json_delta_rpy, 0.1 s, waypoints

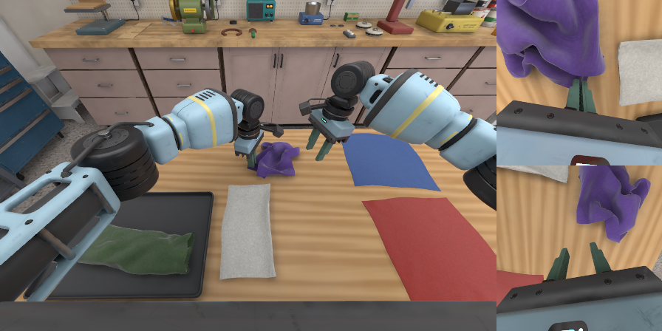R 573 -198 961, -7 15 -99, 94 35 -1, 40. L 600 -13 883, -4 -8 -100, -91 42 0, 3. Base. Head 0 49. Camera 170 0 1357, 66 0 -75, 0 -100 0

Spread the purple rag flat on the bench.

{"right": {"position": {"x": -0.3, "y": 5.0, "z": -6.7}, "rotation": {"roll": -1.0, "pitch": -0.2, "yaw": 1.7}}, "left": {"position": {"x": -3.9, "y": 5.6, "z": 5.2}, "rotation": {"roll": 1.3, "pitch": -0.6, "yaw": -1.2}, "grip": 0.05}, "base": {"forward": -0.3, "left": -0.8, "turn_left": 0.0}}
